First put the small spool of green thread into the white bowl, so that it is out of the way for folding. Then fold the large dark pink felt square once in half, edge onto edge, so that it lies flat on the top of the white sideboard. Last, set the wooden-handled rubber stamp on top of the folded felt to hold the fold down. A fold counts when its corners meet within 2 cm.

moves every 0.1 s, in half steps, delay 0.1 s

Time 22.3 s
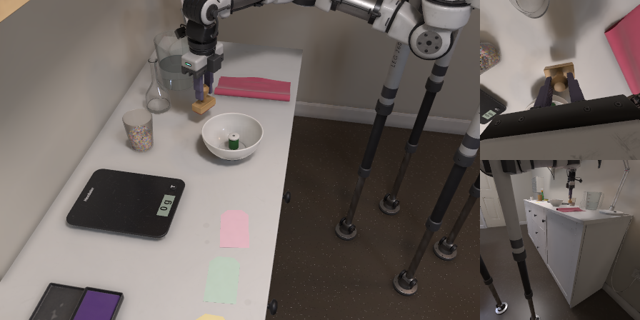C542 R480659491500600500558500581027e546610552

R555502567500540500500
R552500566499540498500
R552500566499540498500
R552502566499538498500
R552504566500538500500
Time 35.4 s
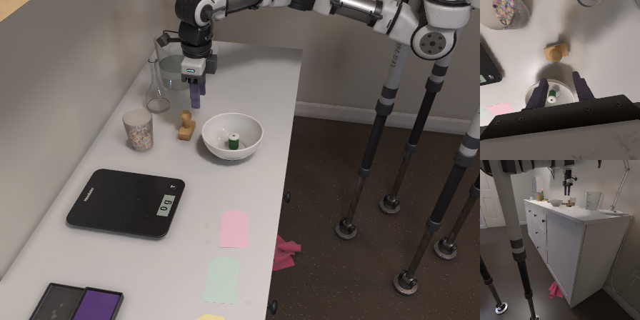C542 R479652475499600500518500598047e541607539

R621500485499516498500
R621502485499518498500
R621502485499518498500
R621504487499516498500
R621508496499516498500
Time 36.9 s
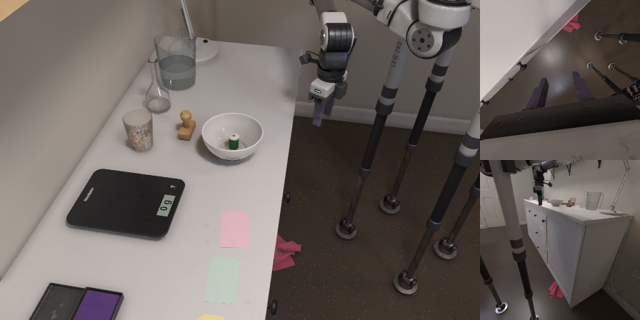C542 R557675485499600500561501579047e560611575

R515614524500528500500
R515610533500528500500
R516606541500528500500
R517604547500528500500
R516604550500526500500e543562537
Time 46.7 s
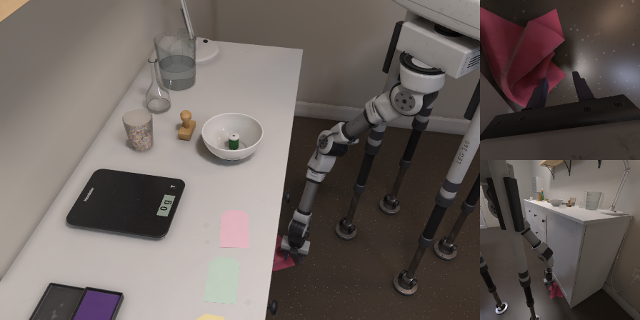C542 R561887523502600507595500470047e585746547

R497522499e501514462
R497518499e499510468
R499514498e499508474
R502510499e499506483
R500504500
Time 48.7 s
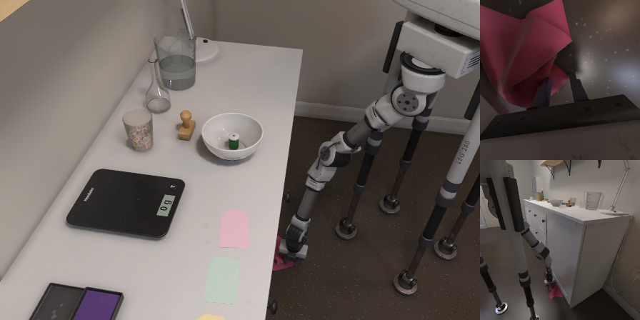C542 R559892523501600508595502470035e585749537

hold
R511506495498500496496
hold
R511506495498500496496
hold
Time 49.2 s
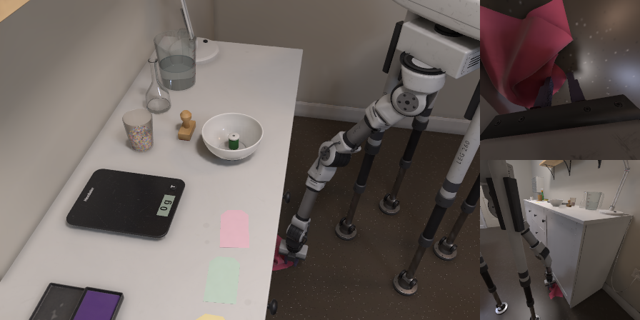C542 R559892523500600508595502470025e585749537

R511506495498500495496
hold
R513506494498500496496
hold
R514506496498500496496
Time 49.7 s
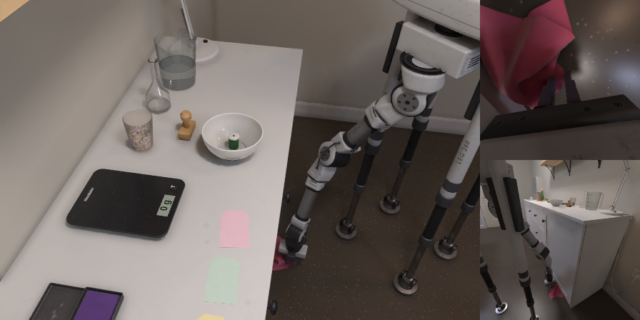C542 R559892523501600508596502470019e585749537

hold
R512506497498500496496
hold
R511506495498500496497
hold
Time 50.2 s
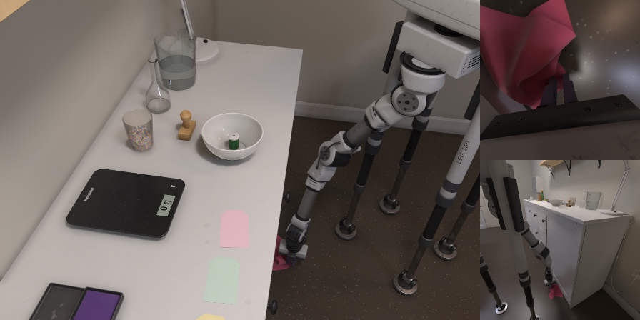C542 R559892523501600508596502471010e585749537

R511506495498502496497
hold
R512506497498500496497
hold
hold
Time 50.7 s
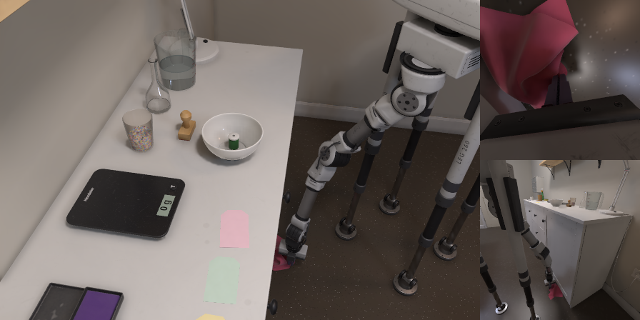C542 R559892523501600507595501470002e585749537

hold
R511506495
R511504495
R511496495e507494497
R509482496e507482497
R505466498e505466498
R501452502e497454508
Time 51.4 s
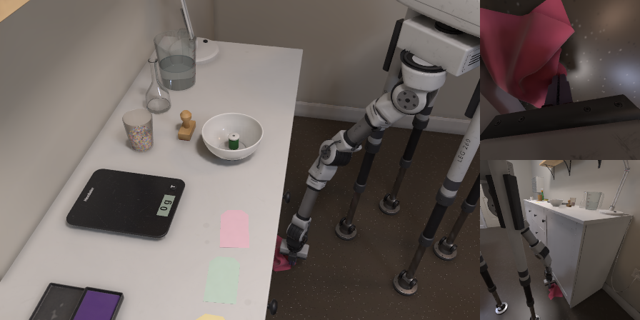C542 R561890522502600507595500470002e586748537

R501444502e491444519
R500448500e493448514
R500454500e500454504
R500458500e501458497
R500456500e500456500
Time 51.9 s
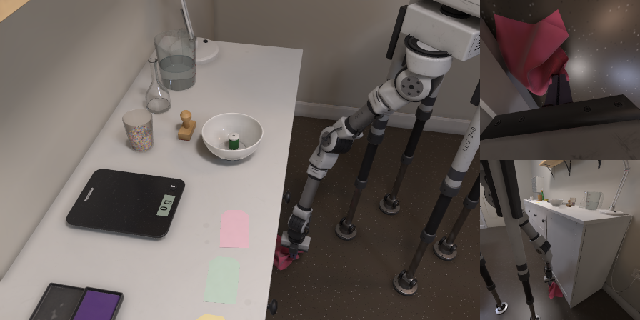C542 R560877522503600507595500470002e585736539

R500456500e499456503
R500458500e500458500
R500460500e502460495
R500460500e502458495
R500458500e502456499
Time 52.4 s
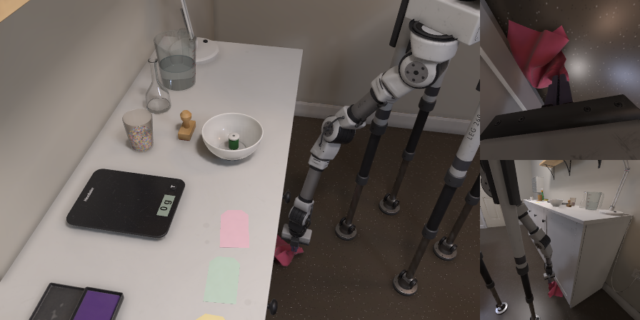C542 R561866522503600507595500470002e585725539

R500458500e500456500
R500458500e502458499
R500458500e501458497
R500458500e502456499
R500458500e500456500
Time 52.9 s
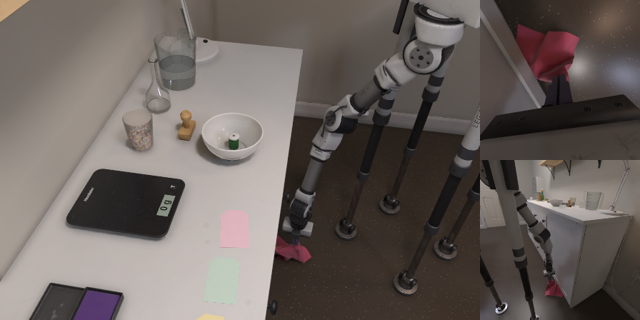C542 R560856522503600507595500470002e585714539

R500460500e501458497
R500466500e507464486
R502478499e509476481
Re505490487
hold
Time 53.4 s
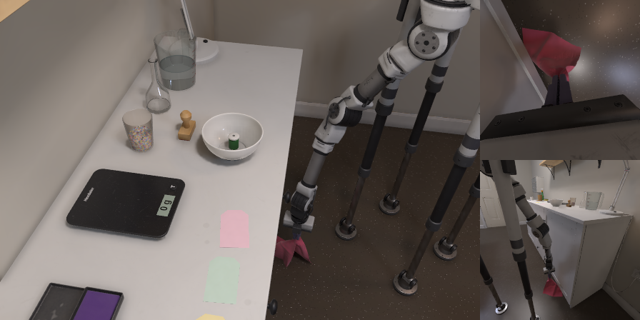C542 R561847522503600507595499470002e586705537

hold
hold
hold
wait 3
R506476495498500501500e500486544
R513450490498498501500e507474583
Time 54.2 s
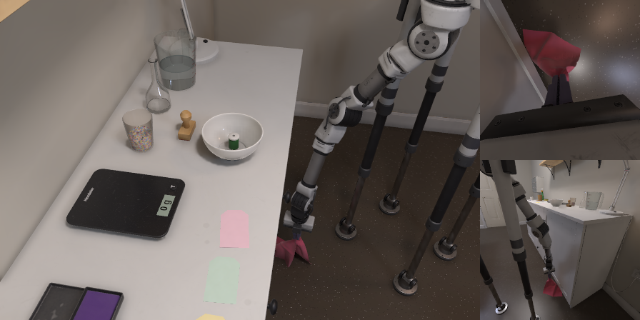C542 R561848522503600507595500470002e586705537

R518426485498496501500e526470607
R520416480498496501500e534470599
R520408480498496501500e523462589
R520406482497496499500e508454575
R519402485497496499500e505452570
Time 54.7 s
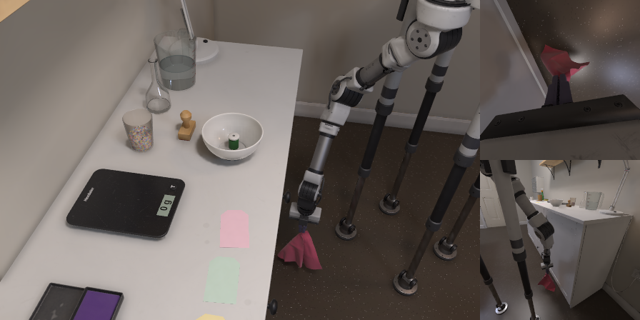C542 R564830518501600505596500473002e591697559

R516400486497496499500e514454566
R511394491497494499500e514452564
R506390495496494500500e507446560
R503386497496494500500e500438557
R501384497497494499500e497436552
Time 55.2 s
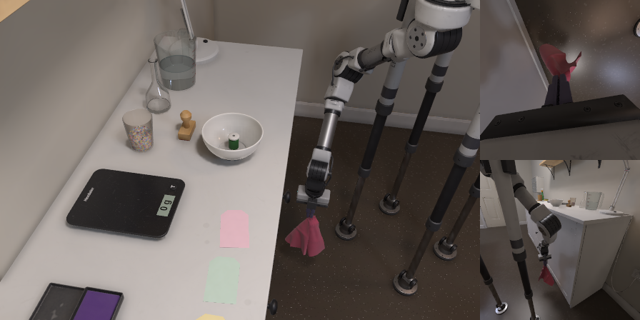C542 R567804516500600503597500477002e593684576

R502384499498494501500e495436546
R500384500498494501500e495434542
R499384494497496499500e494436536
R497384488497496499500e492440530
R497388479e488448521
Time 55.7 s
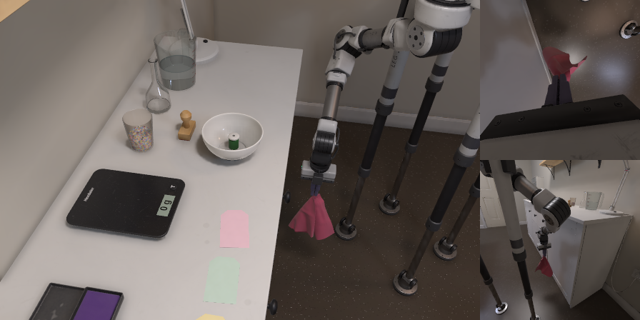C542 R567774515499600500598501482002e593668588

R495388474e482456513
R493388466e476462504
R492390464e471468500
R492392462e467470495
R491392460e463474490
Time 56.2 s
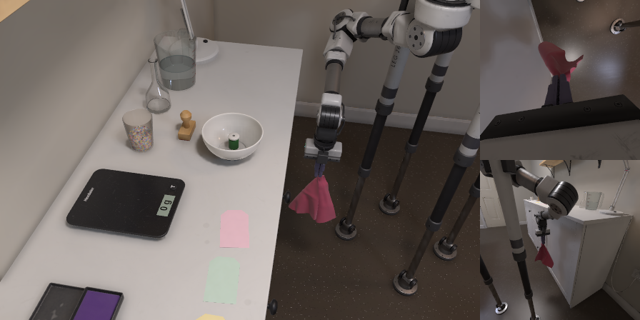C542 R566746509499600500599501483002e588657591

R490392458e456474485
R487394457e451476478
R486394454e444476473
R483394453e434460466
R483394453e433454462
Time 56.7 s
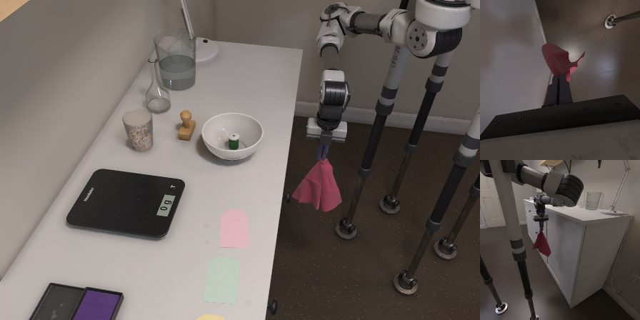C542 R563719499499600500599501483002e578650587

R485396456
R486396465
R486398478
R487400495
R488404508
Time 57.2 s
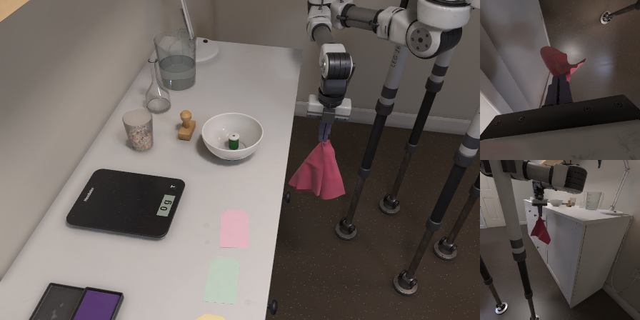C542 R560692490499600499599501483002e565638580

R489406514
R490410516502500499500
R493424514e510424508
R495442509
R497466503
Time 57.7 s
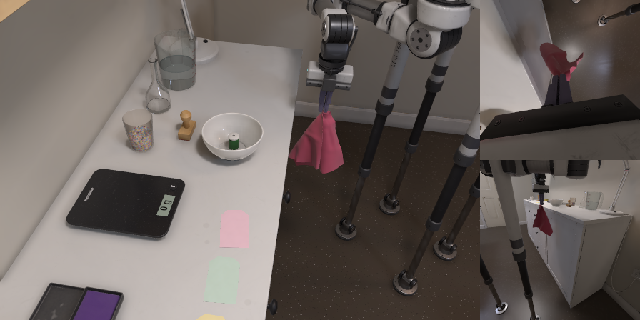C542 R557670493499600500599501483002e566624582

hold
hold
R500500500
hold
hold
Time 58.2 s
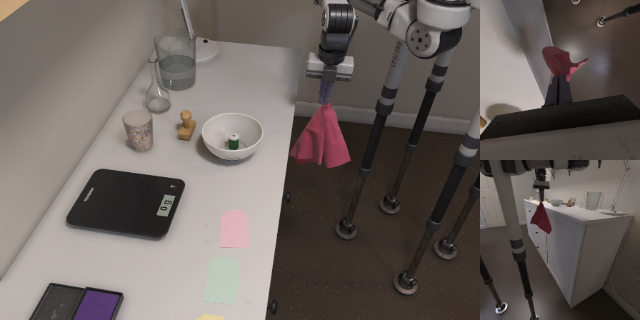C542 R557665494500600500599500484002e566620582

hold
hold
hold
hold
hold
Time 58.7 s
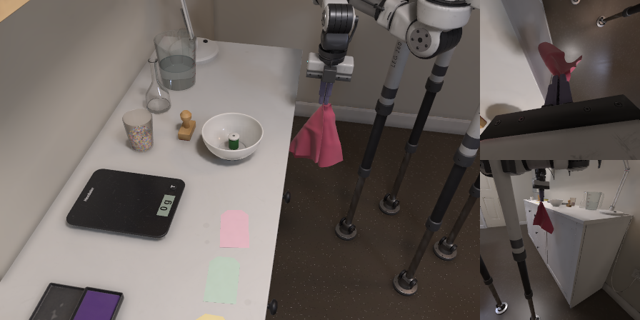C542 R557665494500600500599500484002e566620582

hold
hold
hold
hold
hold
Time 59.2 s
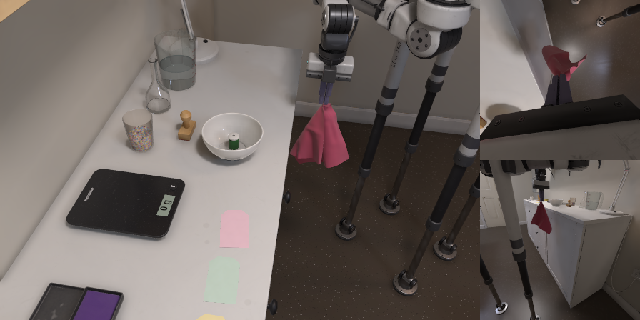C542 R557665494500600500599500484002e566620582

hold
hold
hold
hold
hold
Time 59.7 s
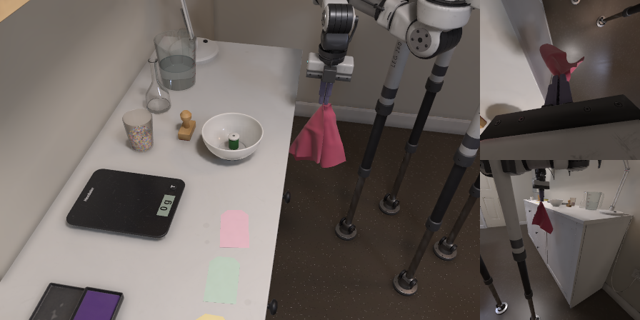C542 R557665494500600500599500484002e566620582

hold
hold
hold
hold
hold
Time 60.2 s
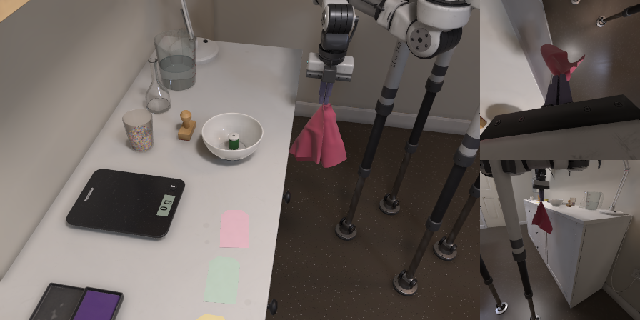C542 R557665494500600500599500484002e566620582

hold
hold
hold
hold
hold
